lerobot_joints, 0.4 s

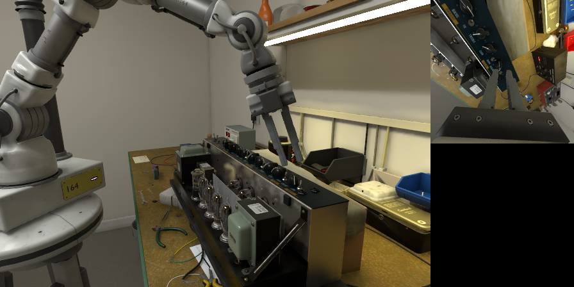R joints -23 34 -15 84 12 43 82, 628 144 260, 33 8 -94, 92 21 34, 18. Torso joints 396. Camera 706 -351 404, -42 88 -23, 90 43 -3
{"j1.pos": -23.4, "j2.pos": 33.7, "j3.pos": -14.8, "j4.pos": 84.4, "j5.pos": 12.3, "j6.pos": 43.4, "j7.pos": 82.2, "grip.pos": 22, "t1.pos": 396.1}

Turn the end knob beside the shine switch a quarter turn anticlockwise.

{"j1.pos": -23.4, "j2.pos": 35.6, "j3.pos": -13.9, "j4.pos": 87.0, "j5.pos": 13.2, "j6.pos": 38.3, "j7.pos": 81.4, "grip.pos": 22, "t1.pos": 396.1}
